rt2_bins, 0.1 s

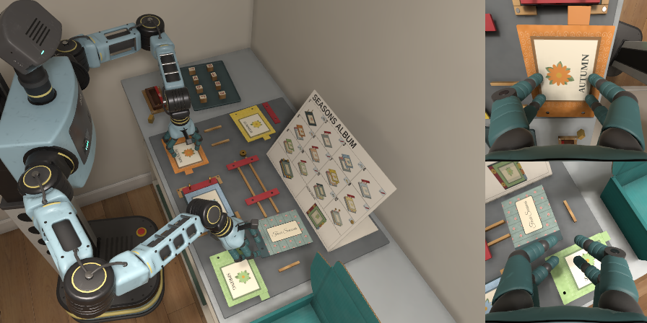R 551 -327 109, 56 -10 -82, -17 -98 0, 23, tips 19 -20 131, 19 19 131, -19 19 131, -19 -19 131. L 383 81 88, 0 0 -100, -96 -26 0, 64, tips 19 39 131, 19 -41 131, -19 -41 131, -19 39 131. Base. Camera 416 -797 1132, 12 60 -79, 99 -15 4

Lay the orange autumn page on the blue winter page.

0 128 128 128 128 128 128 201 128 128 128 128 128 128 128 128 128 128 128 128 135 108 130 128 128 128 142 128 128 128 128 128 128 128 128 128 128 128 128 128 128 128
